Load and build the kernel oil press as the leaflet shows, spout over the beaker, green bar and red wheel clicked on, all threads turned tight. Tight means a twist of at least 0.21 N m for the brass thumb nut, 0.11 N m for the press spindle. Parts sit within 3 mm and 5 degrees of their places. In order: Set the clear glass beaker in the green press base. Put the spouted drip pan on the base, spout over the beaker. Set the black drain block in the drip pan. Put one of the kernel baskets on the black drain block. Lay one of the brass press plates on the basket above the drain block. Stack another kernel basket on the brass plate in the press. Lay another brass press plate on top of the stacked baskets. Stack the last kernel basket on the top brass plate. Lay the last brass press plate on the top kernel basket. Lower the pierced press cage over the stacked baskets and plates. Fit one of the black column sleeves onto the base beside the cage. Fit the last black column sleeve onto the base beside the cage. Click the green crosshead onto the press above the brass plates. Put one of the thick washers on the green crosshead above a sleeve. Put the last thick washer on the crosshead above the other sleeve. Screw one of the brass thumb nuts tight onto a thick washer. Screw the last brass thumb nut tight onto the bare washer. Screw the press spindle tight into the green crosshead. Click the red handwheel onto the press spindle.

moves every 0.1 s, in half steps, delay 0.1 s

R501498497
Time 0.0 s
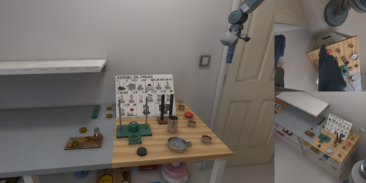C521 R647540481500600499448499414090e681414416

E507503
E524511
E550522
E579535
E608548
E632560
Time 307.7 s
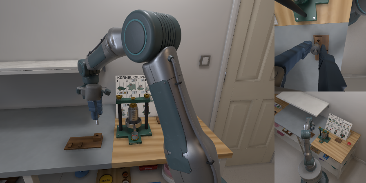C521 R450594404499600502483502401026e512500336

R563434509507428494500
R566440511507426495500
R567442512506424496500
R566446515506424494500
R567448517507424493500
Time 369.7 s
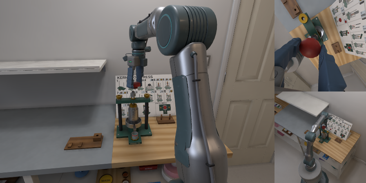C521 R502562430500600500562500578056e530497339

R484512512
R489514509
R495512504
R499510498
hold
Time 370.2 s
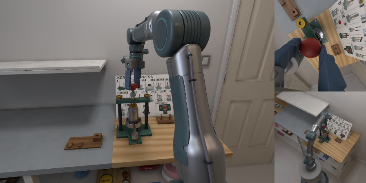C521 R499565433500600500562500578056e528499342

hold
hold
R503500498
R506502498
R505504496
R503502498
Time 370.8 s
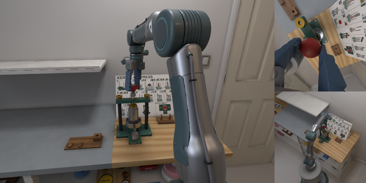C521 R499566433500600500562501578056e529499342

R502504499
R502506499
hold
hold
hold
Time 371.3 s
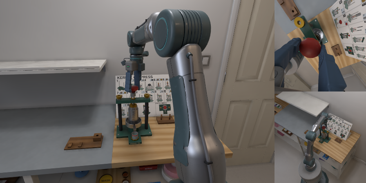C521 R499568433500600500562501578056e528499342

R503500498
R503506498
R502510499
R502514499
R502516499
R502524499
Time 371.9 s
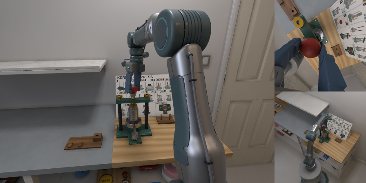C521 R499569433499600500562501578056e529499342

R502530499
R502534499
R502538499
R502540499
hold
